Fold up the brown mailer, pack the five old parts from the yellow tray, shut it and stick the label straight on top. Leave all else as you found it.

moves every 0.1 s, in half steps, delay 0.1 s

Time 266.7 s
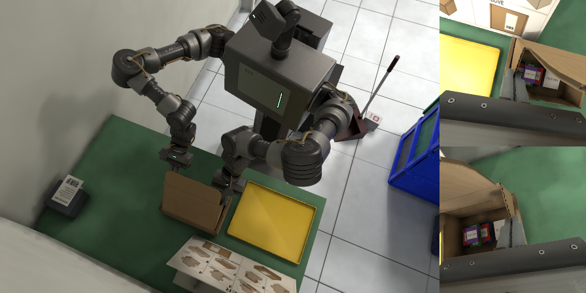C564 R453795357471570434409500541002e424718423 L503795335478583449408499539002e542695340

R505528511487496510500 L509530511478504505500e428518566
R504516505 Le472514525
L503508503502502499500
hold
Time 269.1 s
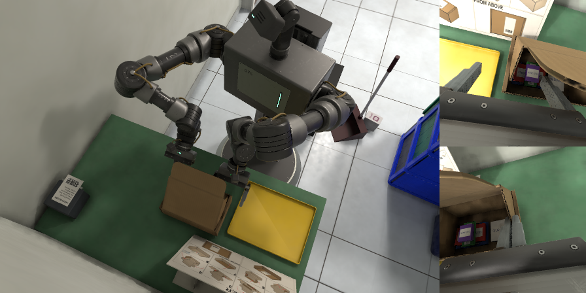C564 R454799359469560427408500539002e425722420 L505795340475578442408500540110e538690348

L525430577533454521500e551420526
L519428583539438529500e550422535
L499422579540426533500
L478420564540418531500
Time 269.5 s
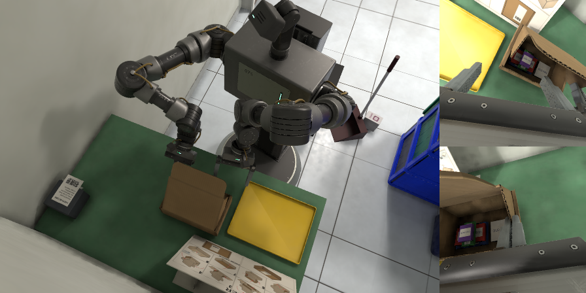C564 R454799359469560427408499539002e425722420 L509780356478586454403478505110e549675354

L446422537541414528500
L421430508540414526500
L404448479538416523500
L399464459535416520500e477526488
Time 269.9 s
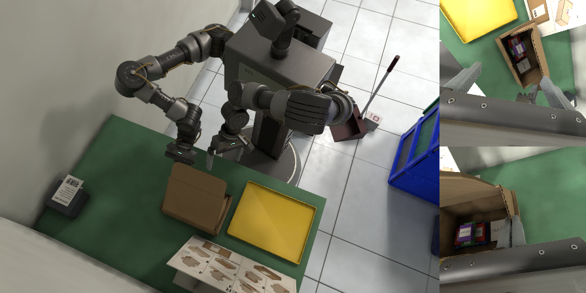C564 R454799359469560427408499539002e425721420 L497765361484593467424467444110e553672353

L406478449530414518500
L415488450525410517500
L433496457518410516500
L446502462513416514500e461524517
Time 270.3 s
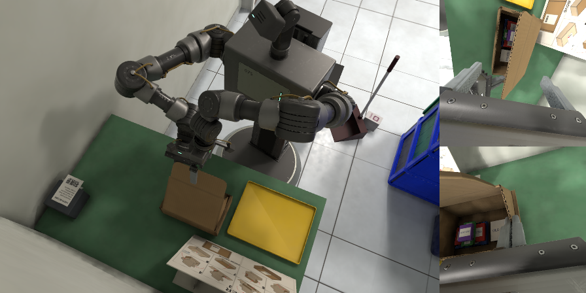C564 R454799359469560427408499539002e425721420 L479761352489597478477476406110e544680352

L464516468507444510500e472516516
L477528473502472506500
L494534492501490502500
L506534508
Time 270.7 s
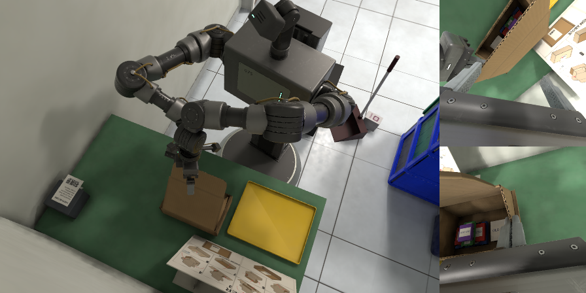C564 R454799359469560427408499539002e425722420 L473764346491598480512481403110e540684354

L511538519
L510546518
L506548513
L503544507
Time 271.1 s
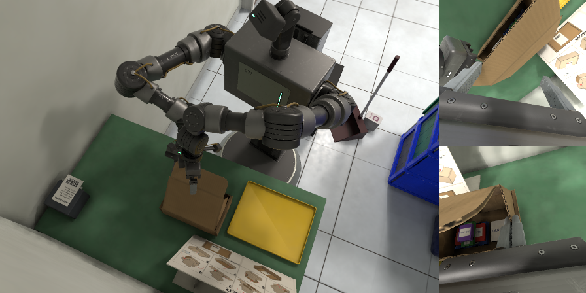C564 R454799359468560426408499539002e425722420 L475771350491598481512482402110e539687351

L500524500
L498500494
L496486491
L499486492
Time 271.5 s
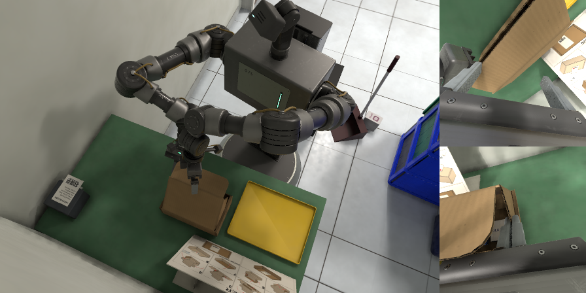C564 R454799359469560427408499539002e425722420 L475774351491598481512482402110e539688350

hold
hold
L498502496
hold
hold
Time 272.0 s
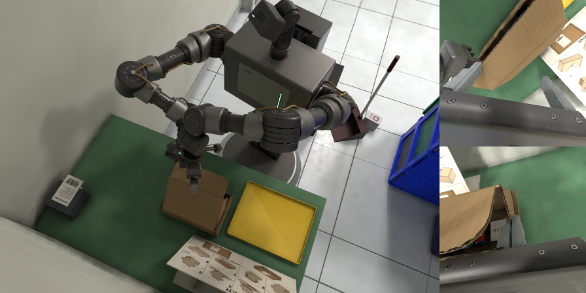C564 R454799359469560427408499539002e425722420 L475772350491598480513482402110e539687351

R498504501504500500540
R498504501504500500540
R498504501504500498540
R499500498502500499540
R499500498502500499540
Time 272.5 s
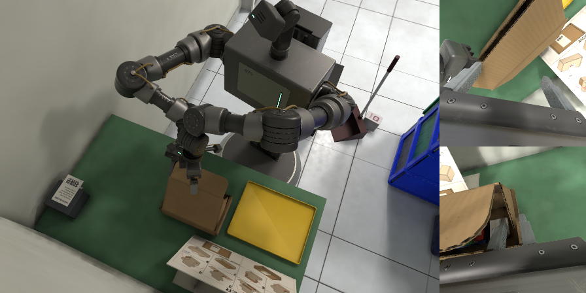C564 R454799359469561427408499539038e425722421 L475772350491598480513482403110e539687351

R499500498500500500540
R499500498500500500531
hold
R500500500
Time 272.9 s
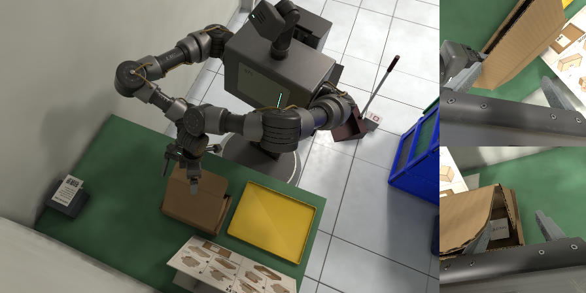C564 R454799359469562428408499539090e424722421 L475772350491598480513481403110e539687351

hold
R499494507502500499500
R497482519506502498500e502458510
R490474537512506488500
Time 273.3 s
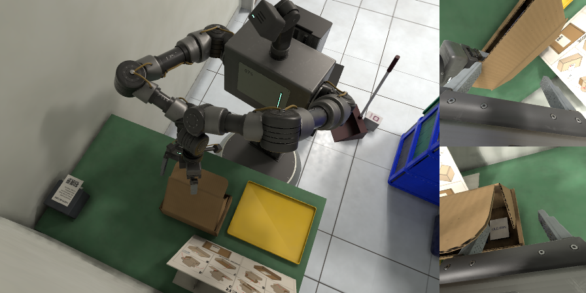C564 R454799360469562428408499539090e425719421 L475772350491598480513481403110e539687351

R485476557517512473500
R479490566517522453500
R472510560514534437500
R466522541515546428500
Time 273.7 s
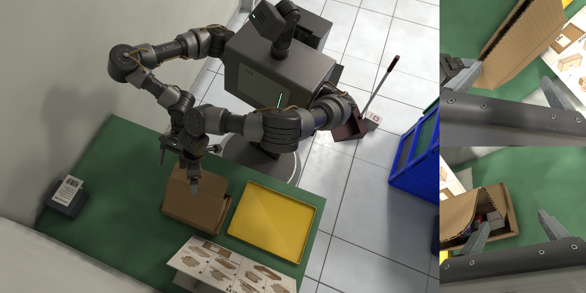C564 R450795371477576439414514550090e414715440 L475772350491598480513481403110e539687351

R466524517516554426500
R467522495519560428500
R471520478525562432500e493518509
R477520462530564434500e505512476
